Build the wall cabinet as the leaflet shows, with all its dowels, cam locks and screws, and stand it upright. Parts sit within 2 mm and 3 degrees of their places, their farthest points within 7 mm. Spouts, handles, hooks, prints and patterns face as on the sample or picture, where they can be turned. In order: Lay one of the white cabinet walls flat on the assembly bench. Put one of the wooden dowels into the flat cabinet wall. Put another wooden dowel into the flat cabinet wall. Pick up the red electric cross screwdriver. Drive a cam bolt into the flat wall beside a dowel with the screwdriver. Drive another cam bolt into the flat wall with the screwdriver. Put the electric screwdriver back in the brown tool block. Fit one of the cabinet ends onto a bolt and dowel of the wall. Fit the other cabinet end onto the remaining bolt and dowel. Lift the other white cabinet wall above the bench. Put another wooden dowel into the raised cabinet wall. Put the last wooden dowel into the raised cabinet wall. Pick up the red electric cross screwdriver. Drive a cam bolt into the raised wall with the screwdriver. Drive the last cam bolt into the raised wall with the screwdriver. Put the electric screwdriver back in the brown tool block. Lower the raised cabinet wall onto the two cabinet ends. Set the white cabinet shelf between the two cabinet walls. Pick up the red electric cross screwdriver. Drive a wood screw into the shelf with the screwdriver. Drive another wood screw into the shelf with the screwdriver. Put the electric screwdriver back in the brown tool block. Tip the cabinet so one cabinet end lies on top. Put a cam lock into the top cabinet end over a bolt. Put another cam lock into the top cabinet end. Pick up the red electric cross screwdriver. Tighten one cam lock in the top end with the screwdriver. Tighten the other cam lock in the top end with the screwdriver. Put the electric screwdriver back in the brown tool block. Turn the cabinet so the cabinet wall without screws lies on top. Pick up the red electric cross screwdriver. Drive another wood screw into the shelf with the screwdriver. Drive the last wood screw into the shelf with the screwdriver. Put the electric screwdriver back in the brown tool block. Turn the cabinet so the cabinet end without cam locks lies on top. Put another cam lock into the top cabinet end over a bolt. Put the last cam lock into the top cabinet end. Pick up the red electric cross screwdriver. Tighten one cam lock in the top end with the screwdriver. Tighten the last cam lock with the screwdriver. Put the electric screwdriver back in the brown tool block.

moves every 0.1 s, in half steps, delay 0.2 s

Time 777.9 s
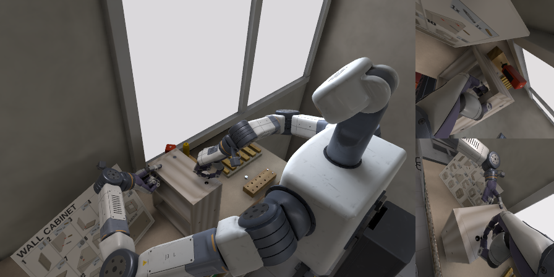C539 R508688422500600500400500509003t518534606i519558608m507545563r489543556l478542551e586665479 L462695438571494570496400496010t515467624i524442624m505442625r490457556l478458551e461668327

hold
hold
R497504500
R496506498
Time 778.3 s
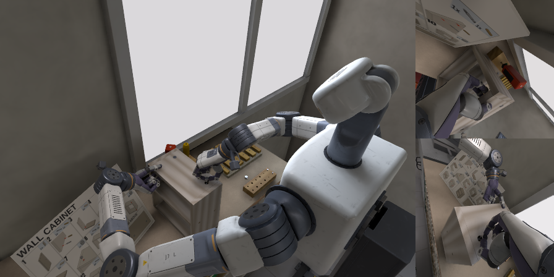C539 R507690422500600500400500509003t518534606i519558608m507545563r489543556l478542551e587667478 L463695438571494570496400496010t515467624i524442624m505442625r490457556l478458551e461668327

R496508498
R496508501
R497510503
R497508503
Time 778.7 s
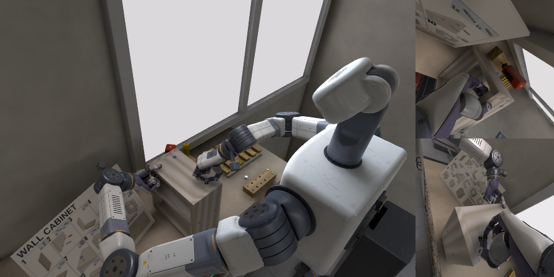C539 R507691421500600500400500509003t518534606i519558608m507545563r489543556l478542551e586667478 L463695438571494570496400496010t515467624i524442624m505442625r490457556l478458551e461668327

R497506503
hold
hold
hold
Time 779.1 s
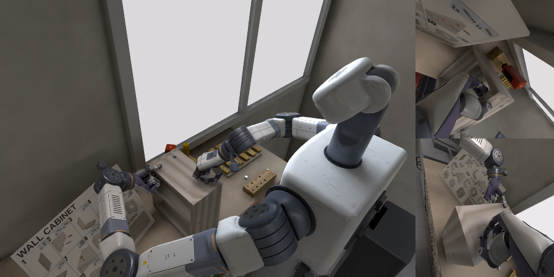C539 R507692421500600500400500509003t518534606i519558608m507545563r489543556l478542551e587668478 L463695438571494570496400496010t515467624i524442624m505442625r490457556l478458551e461668327

hold
R497502500
hold
hold
R497504503
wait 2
Rt499502500i501494497
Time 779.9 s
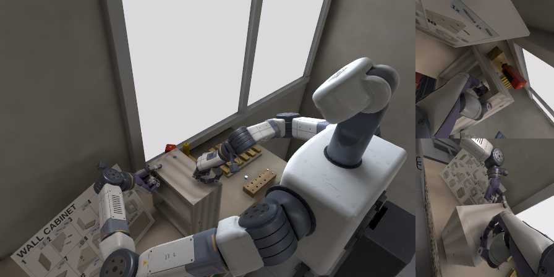C539 R507693421500600500400500509003t518534606i519558608m507545563r489543556l478542551e587668478 L463695438571494570496400496010t515467624i524442624m505442625r490457556l478458551e461668327

hold
R497504503
hold
hold
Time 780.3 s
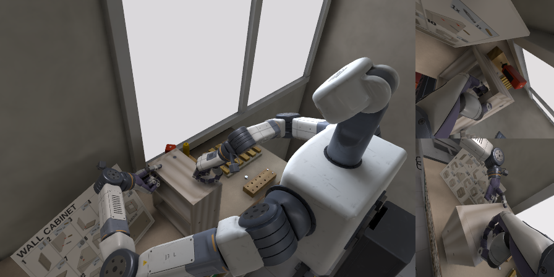C539 R507693421500600500400500509003t518533607i519558608m507545563r489543556l478542551e587668478 L463695438571494570496400496010t515467624i524442624m505442625r490457556l478458551e461668327

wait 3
R498504501 Lt501462480m500509497
Rt500504498i501495497
hold
hold
